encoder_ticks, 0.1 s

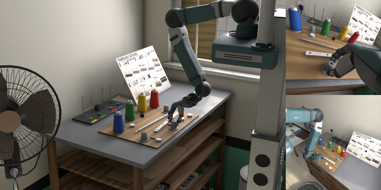R joints 8 94 119 -74 28, 369 -17 45, 16 26 -95, 86 -51 0, 33, tips 15 23 124, 23 70 125, 6 71 125. Torso joints 915. Base. Camera -328 1674 846, 43 -84 -34, -89 -46 0
2145,3120,3401,1209,2366,33,15,23,124,23,70,125,6,71,125,915,0,0,2048

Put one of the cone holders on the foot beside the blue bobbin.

2146,3120,3401,1208,2365,30,15,25,124,23,68,125,7,68,125,915,0,0,2048
